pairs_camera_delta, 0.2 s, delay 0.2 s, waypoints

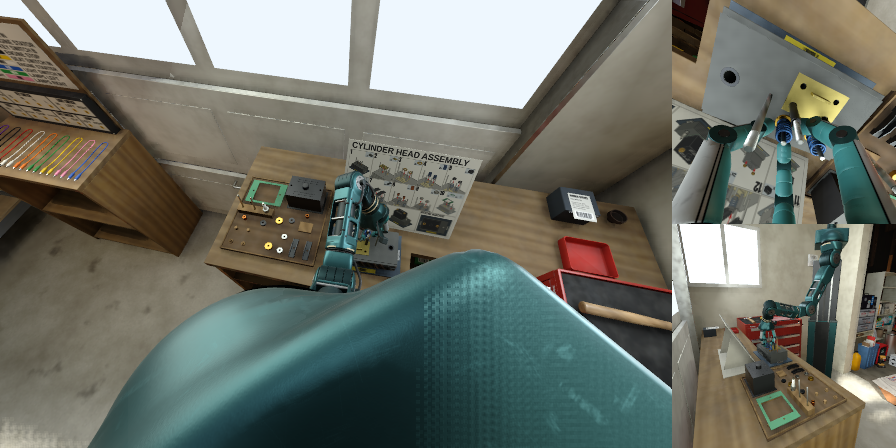R 105 28 843, 0 48 87, -97 -21 11, 26, tips 0 -22 153, 18 10 152, -18 10 153. Base. Head -39 61. Camera 1714, 0 -48 -88

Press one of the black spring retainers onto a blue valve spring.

position x=+0 y=-6 z=-11 grip=+2 thumb thumb_x=+0 thumb_y=-1 thumb_z=+0 index index_x=+0 index_y=+0 index_z=+0 middle middle_x=-1 middle_y=+0 middle_z=+0 | base forward=+0 left=+0 turn_left=+0.1 | head pan=+0.6 tilt=+0.0
